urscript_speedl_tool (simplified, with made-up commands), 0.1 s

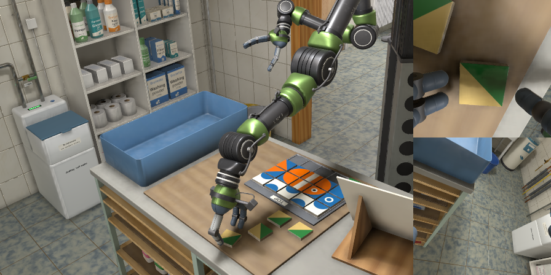R 158 619 1819, -79 50 -34, -60 -58 55, 126, tips 0 -75 146, 12 74 147, -12 74 147. L -20 784 908, -1 100 -1, -58 -1 -81, 62, tips 0 40 139, 12 -39 140, -12 -39 140. Base. Camera 815, -5 48 88, 100 10 0

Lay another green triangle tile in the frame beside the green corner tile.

right: speedl(in_tool([0.000, 0.000, 0.000, 0.00, 0.00, 0.00]), a=5)
right: rq_move(0)
right: set_thumb([0.000, 0.000, 0.000])
right: set_index([0.000, 0.000, 0.000])
right: set_middle([0.000, 0.000, 0.000])
left: speedl(in_tool([0.000, 0.000, 0.000, 0.00, 0.00, 0.00]), a=5)
left: rq_move(129)
left: set_thumb([0.000, 0.000, 0.000])
left: set_index([0.000, 0.000, 0.000])
left: set_middle([0.000, 0.000, 0.000])
set_base([0.000, 0.000, 0.00])
